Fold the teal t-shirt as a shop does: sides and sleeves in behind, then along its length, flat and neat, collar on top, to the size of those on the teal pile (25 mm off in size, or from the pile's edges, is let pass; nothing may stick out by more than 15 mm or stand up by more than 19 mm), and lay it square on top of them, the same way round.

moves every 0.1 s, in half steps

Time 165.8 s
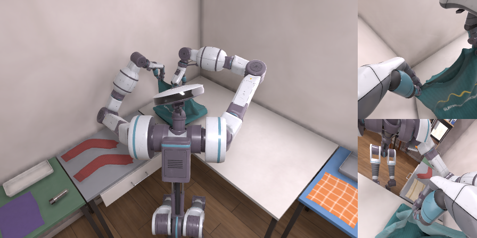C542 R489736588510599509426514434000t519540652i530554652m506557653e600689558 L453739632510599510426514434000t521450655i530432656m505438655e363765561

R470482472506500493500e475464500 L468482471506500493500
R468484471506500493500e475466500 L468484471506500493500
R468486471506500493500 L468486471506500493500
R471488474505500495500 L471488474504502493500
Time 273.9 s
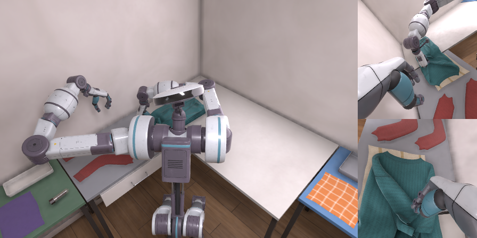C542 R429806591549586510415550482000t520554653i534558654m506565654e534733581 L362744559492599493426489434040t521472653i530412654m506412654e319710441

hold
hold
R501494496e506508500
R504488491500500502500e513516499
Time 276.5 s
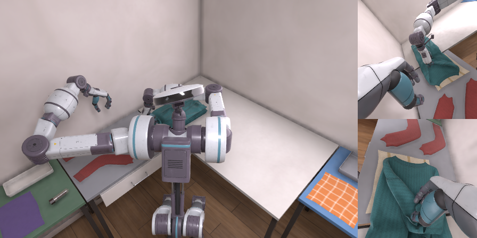C542 R434807584542590509411543481030t522532654i531582655m506585655e545742581 L362744559492599493426489434040t521472653i530412654m506412654e319710441

hold
Ri500503500
hold
hold
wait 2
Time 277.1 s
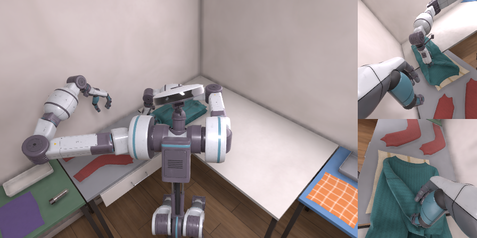C542 R434807584542590509411543481040t521528654i530588655m506588654e545742581 L362744559492599493426489434040t521472653i530412654m506412654e319710441

R496496499
R490490500
R484482498
R484476498
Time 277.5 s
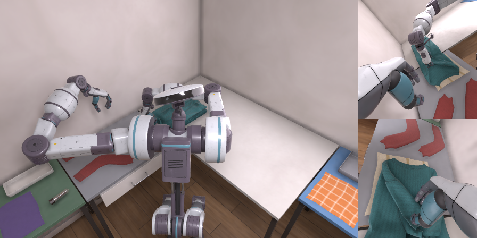C542 R431804583542590509411543481040t521528654i530588655m506588654e543741581 L362744559492599493426489434040t521472653i530412654m506412654e319710441

R486468497
R491462494500502502500
R496454491499506504500e508476502
R503446488498512508500e516472502
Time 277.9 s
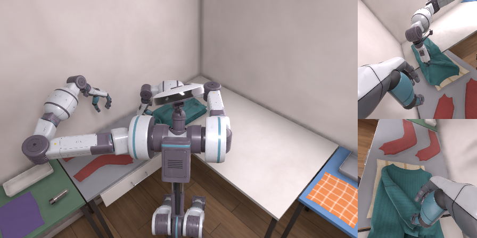C542 R430795582540591507410541484040t521528654i530588655m506588654e542737581 L362744559492599493426489434040t521472653i530412654m506412654e319710441

R507442487498514508500
R513448489498514508500
R518450494499516506500
R524454496499516506500
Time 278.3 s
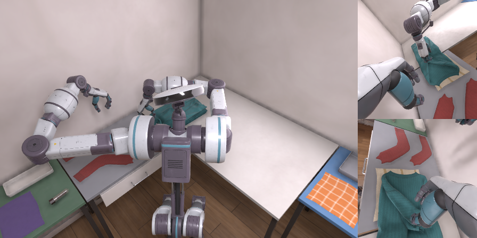C542 R433784580536593502407536494040t521528654i530588655m506588654e548733581 L362744559492599493426489434040t521472653i530412654m506412654e319710441

R529454499499516506500
R535458500499518504500
R536462503501518504500
R536468505501516502500e541478494
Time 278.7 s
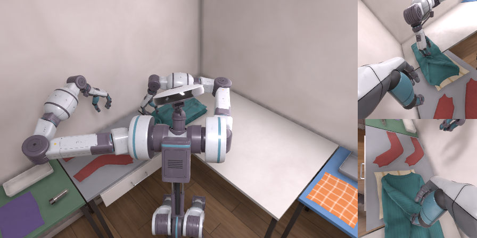C542 R440776580532595498405532506040t521528654i530588655m506588654e557729580 L362744559492599493426489434040t521472653i530412654m506412654e319710441

R532476506500512502500e534480494
R528480505500510502500
R522486503500508502500
R516488504500508500500
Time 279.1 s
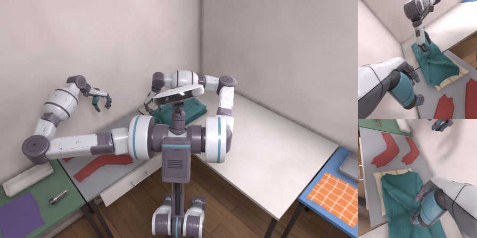C542 R445772581531595496406531512040t521528654i530588655m506588654e565726579 L362744559492599493426489434040t521472653i530412654m506412654e319710441

R508496500
hold
hold
hold
R510496500500502500500 L507500504
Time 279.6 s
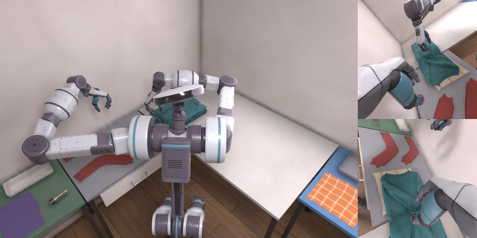C542 R446772581531595496406531513040t521528654i530588655m506588654e565726579 L362744559492599493426489434040t521472653i530412654m506412654e319710442

R520492501500504502500 L512502509
R535488500500506502500 L521502515500500502500
R546486499500508502500 L526502519497500503500
R558480500500510502500 L533504525
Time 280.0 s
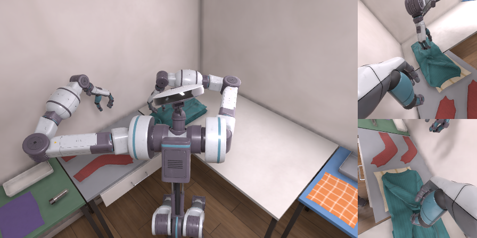C542 R452769580530595494406530517040t521528654i530588655m506588654e572726577 L366744562491599492426488434040t521472653i530412654m506412654e318710446

R567476502500512502500e565488477 L540504530498500501500
R579474505501514502500e578484470 L547504536497500503500
R589474506501516502500e590488462 L554506540497500503500
R595480509500518502500e589494458 L557506543497500503500
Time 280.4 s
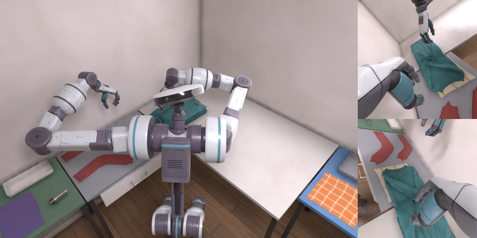C542 R466765581527596493408528526040t521528654i530588655m506588654e589723571 L373745568489599490426485434040t521472653i530412654m506412654e315712459

R594482513500518502500 L557504543497500503500
R590488518500516502500 L555506543
R590494520500516502500 L553506542500500502500
R589496522501516502500 L553504542499500504500
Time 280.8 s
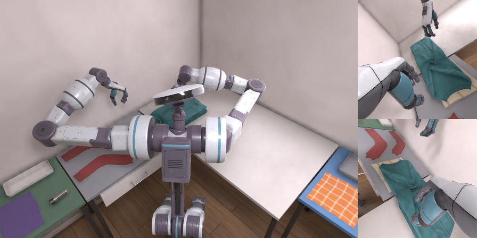C542 R485762584524596490411526537040t521528654i530588655m506588654e607725560 L385746577488599488427483434040t521472653i530412654m506412654e314718477

R589498524501516502500e574502444 L555506543
R590500528501514502500e568500443 L555506543
R591500531501514502500 L555506543498500501500
R591500533501514502500 L553504542
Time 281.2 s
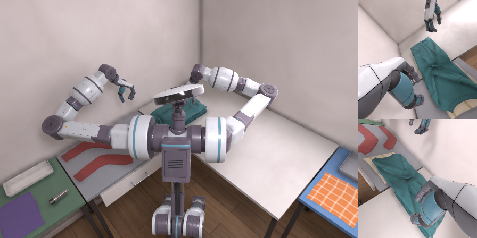C542 R506761590520597488416523548040t521528654i530588655m506588654e622726548 L398747586486598487427481434040t521472653i530412654m506412654e316725497

R588502534500516502500 L555506543500502502500
R582500535500514500500 L550504539500502502500
R572498532502512500500e535500459 L543504533500500502500
R557498528502508500500e529496466 L534502527e520512552
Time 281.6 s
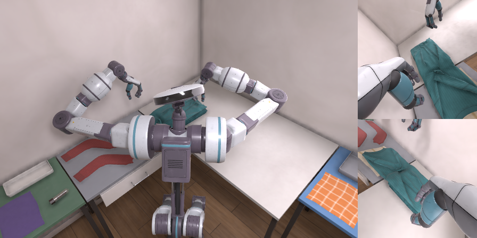C542 R524761597518598487421522557040t521528654i530588655m506588654e632728538 L409748595485598486427479435040t521472653i530412654m506412654e321732514

R546498522502506500500 L528502521
R535498517502506500500 L520500517
R526502513 L516502512
R513502507500502500500 L509500506
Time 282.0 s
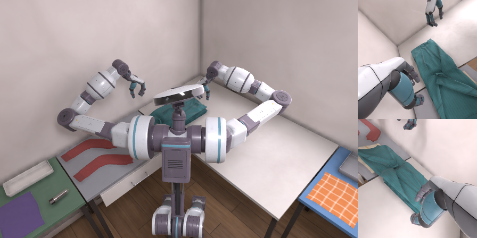C542 R532761601516598487423521560040t521528654i530588655m506588654e635728533 L414749598485598486427479435040t521472653i530412654m506412654e324733521

R503500503
hold
hold
L500500500
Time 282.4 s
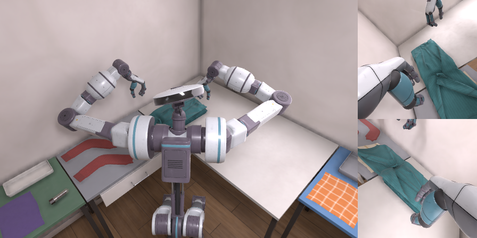C542 R532761601516598487423521560040t521528654i530588655m506588654e636728533 L414749599485598486427479435040t521472653i530412654m506412654e324733521

hold
L502500500
L502500500
hold
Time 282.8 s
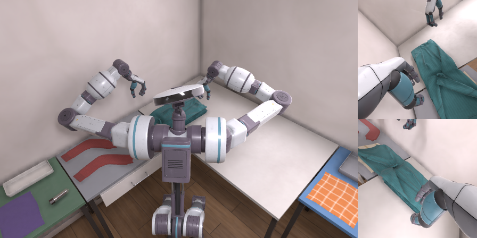C542 R532761601516598487423521560040t521528654i530588655m506588654e635728533 L414749599485598486427479435040t521472653i530412654m506412654e324733522

hold
R493500496500498500500t500503500i500497500m500497500 L497500497
R481500493500496500500t500505499m500499500 L491500494
R470500488502494500500t500502500i500499500 L484498488
R461502484501492502500t500501500i500499500m500499500 L478498482
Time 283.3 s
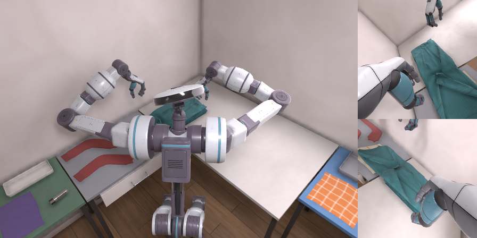C542 R530761600517598487422521559035t521531653i530586655m506587654e634728535 L413749598485598486427479435040t521472653i530412654m506412654e323733519

R451502480501490502500 L472498479
R442504477503488505500e480500524 L469498476
R432506475503486505500 L464498470
R424508473503484505500 L459496467500500498500
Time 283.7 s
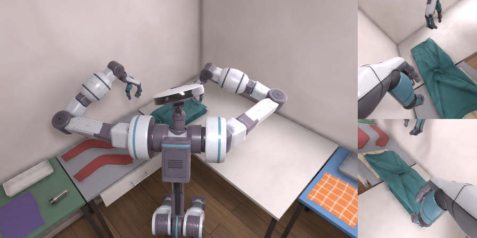C542 R517762595515598491416517552034t521531653i530585655m506586654e630728540 L406748592484598486427479435040t521472653i530412654m506412654e320730510

R420512472503482505500 L457496467
R420512472502482507500 L455496466
R422514474502482507500e462510538 L457496467500500498500
R423514477500482506500e459508539 L457496467
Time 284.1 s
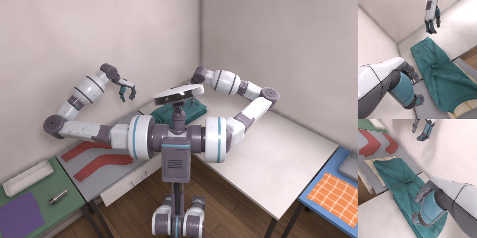C542 R500765590512599495410513541034t521531653i530585655m506586654e622731548 L397747585486598487427481434040t521472653i530412654m506412654e316725495

R423514477500482506500e457512539 L457496467502500499500
R423516477502484507500 L457496467
R423522477502484507500 L457496467500500498500
R423528477501482504500 L457496467500500498500
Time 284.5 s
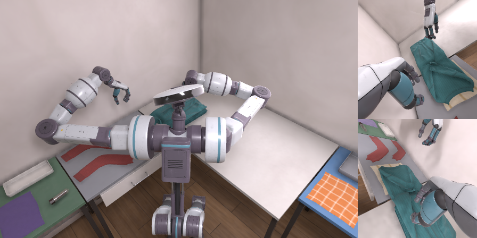C542 R484768585509600497405509529034t521531653i530585655m506586654e612734557 L388746578486598488427482434040t521472653i530412654m506412654e314718480

R423532479501482504500 L456496469
R420534480502482507500e442524535 L457496467503500497500
R422540481500482506500e449526531 L457496467
R426542482500482506500 L455494466503500497500
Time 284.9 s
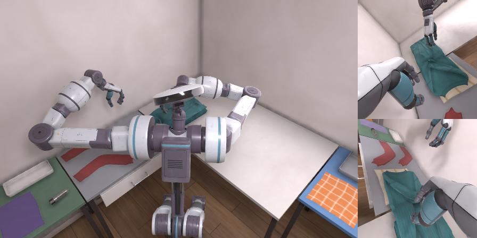C542 R469775582506600499402506518034t521531653i530585655m506586654e600739564 L380746573488599490426484434040t521472653i530412654m506412654e315713464

R432546485500484506500 L457494467
R434548490502484509500 L456494469503498497500
R446544493502486509500 L462496472e509494447
R456542495500488506500 L465496475501500496500e508500459
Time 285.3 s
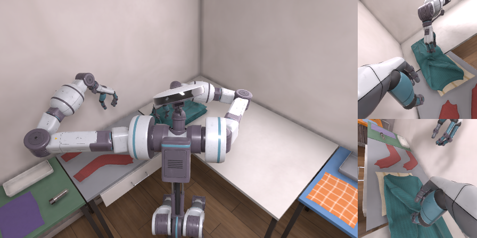C542 R453785579501600500400501505034t521531653i530585655m506586654e589748569 L370744565490599492426487433040t521472653i530412654m506412654e317710451

R467540500500492506500 L472496479
R473538500500492506500 L475498484500500498500
R483528502501494504500 L483500487
R487520501 L488498491502500500500
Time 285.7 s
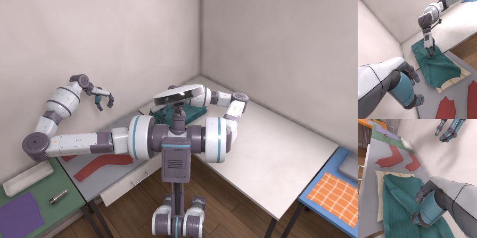C542 R447793579498600500400498499034t521531653i530585655m506586654e585754569 L365744561492599492426489434040t521472653i530412654m506412654e318709445

R494510500500498502500
R498504500
hold
hold
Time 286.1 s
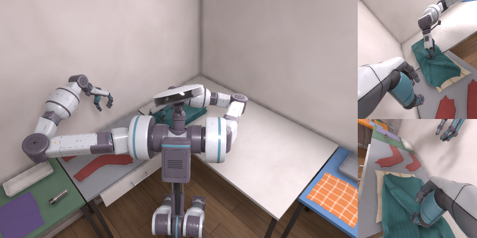C542 R446794579497600499400497498034t521531653i530585655m506586654e584756569 L364744561492599493426489434040t521472653i530412654m506412654e319709443

R500500500500504500500
R498500501500508500500
R498502501500514500500e502492500
R496502501500518500500
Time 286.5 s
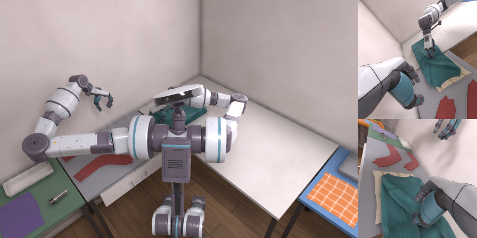C542 R446794579497600499400497504034t521531653i530585655m506586654e585755569 L364744561492599493426489434040t521472653i530412654m506412654e319709444

R495502503502522500500
R493502504502526500500
R493504504500532500500
R493504504500536500500
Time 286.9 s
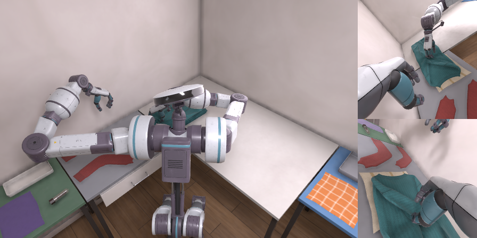C542 R445795580497600500403497523034t521531653i530585655m506586654e584755569 L364744561492599493426489434040t521472653i530412654m506412654e319709444

R493506504500538500500
R493506504500538498500e482504506
R493506504500538498500
R491506504502538499500
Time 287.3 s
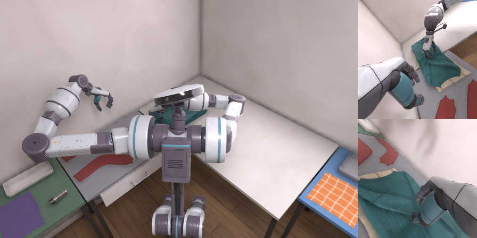C542 R443796581498600500413498549034t521531653i530585655m506586654e581757570 L364744561492599493426489434040t521472653i530412654m506412654e319709444

R491508502502538500500
R493508504502538500500
R495508505500536498500e469508509
R493508502500536498500e465504510
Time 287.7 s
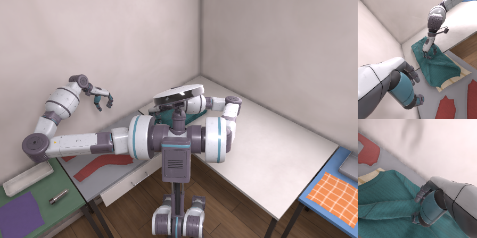C542 R442798582498600500429499571034t521531653i530585655m506586654e575761571 L364744561492599493426489434040t521472653i530412654m506412654e319709444

R493508502500538498500
R491510502500538498500
R493510502500536498500
R493510502500536498500
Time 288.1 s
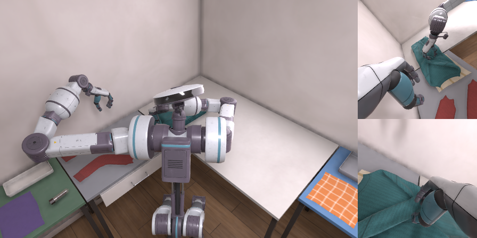C542 R440800583499600500451499587034t521531653i530585655m506586654e567764572 L364744561492599493426489434040t521472653i530412654m506412654e319709444

R495510505500538498500e455510507
R493512504500536498500e455510507
R493510502500532498500e458512504
R496510501500530498500e462512503
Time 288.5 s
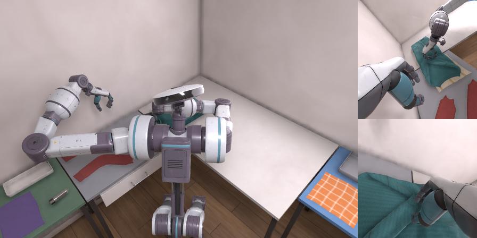C542 R439802584500600500475500597034t521531653i530585655m506586654e559767573 L364744561492599493426489434040t521472653i530412654m506412654e319709444

R498508501500524498500e470498505
R498508501500520498500e477488509
R498504501500514498500e483478510
R498504500500510500500e487478509
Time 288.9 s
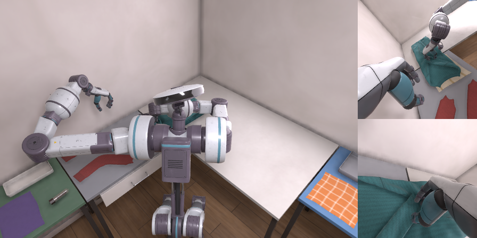C542 R439803584500600500490500600034t521531653i530585655m506586654e554765575 L364744561492599493426489434040t521472653i530412654m506412654e319709444

R500502500500506500500e495486505
hold
hold
hold
R500508500
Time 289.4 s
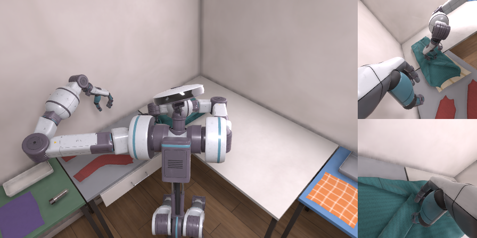C542 R439804584500600500493500600034t521531653i530585655m506586654e553763575 L364744561492599493426489434040t521472653i530412654m506412654e319709444

R500516500
R500524500
R500526500
R500526500
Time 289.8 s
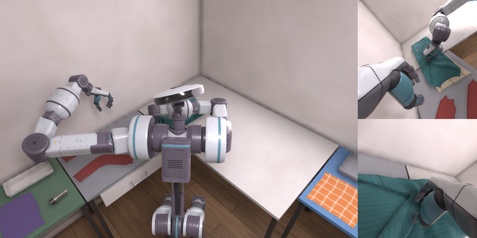C542 R439808584500600500493500600034t521531653i530585655m506586654e553766574 L364744561492599493426489434040t521472653i530412654m506412654e319709444

R500520500
R500512500
hold
hold
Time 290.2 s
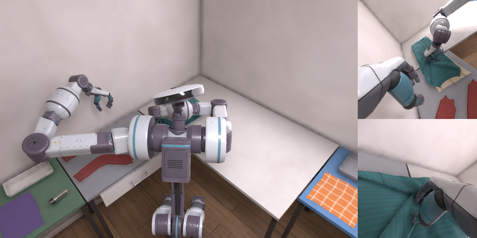C542 R439811584500600500493500600034t521531653i530585655m506586654e554768574 L364744561492599493426489434040t521472653i530412654m506412654e319709444

hold
hold
R500504500
R500508500
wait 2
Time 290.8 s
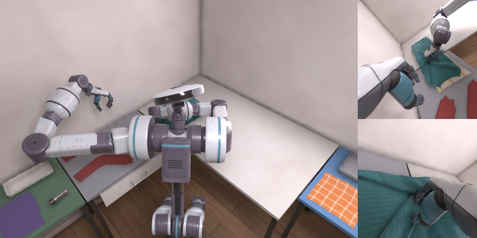C542 R439812584500600500493500600034t521531653i530585655m506586654e554768573 L364744561492599493426489434040t521472653i530412654m506412654e319709444

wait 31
Rt500501500i500498500m500499500
Rt500505500i500495500m500496500
Ri500495500m500495500
Rt500505500i500495500m500495500
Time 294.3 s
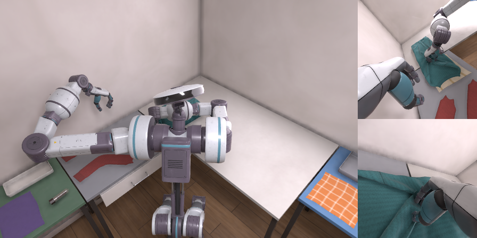C542 R439812584500600500493500600026t522535653i530580655m506581654e554768573 L364744561492599493426489434040t521472653i530412654m506412654e319709444

Rt500505500i500495500m500495500
Rt500505500i500494500m500495500
Rt500505500i500494500m500495500
Rt500505500i500494500m500495500
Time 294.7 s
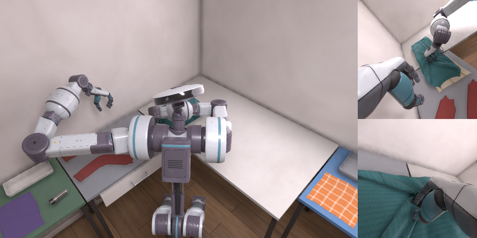C542 R439812584500600500493500600014t522540654i530573655m506575654e554768573 L364744561492599493426489434040t521472653i530412654m506412654e319709444

Rt500505500i500494500m500495500
Rt500505500i500494500m500495500
Rt500506500i500493500m500495500
Rt499506499i500493499m500495500
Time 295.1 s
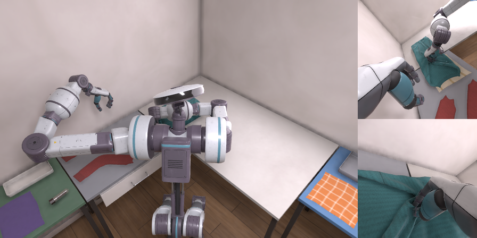C542 R439812584500600500493500600002t522545654i530567656m506569655e554768573 L364744561492599493426489434040t521472653i530412654m506412654e319709444

Rt499507500i500493499m500495500
Rt500507499m500494499
Rt500502499m500494500
Rt500507498m500498499
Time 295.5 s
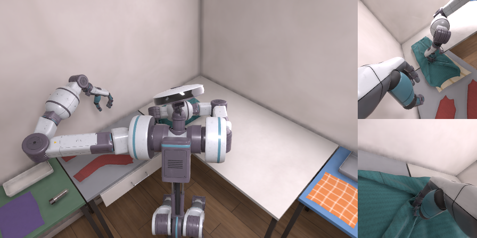C542 R439812584500600500493500600000t522545655i530565656m505565656e554768573 L364744561492599493426489434040t521472653i530412654m506412654e319709444

Rt500512497i500493497m500498498
R500496500t501520494i499488496m501496497e501490504
R500488498500498500500t502528490i499482493m501493496
R501478496500496500500t503532488i498478491m501491496
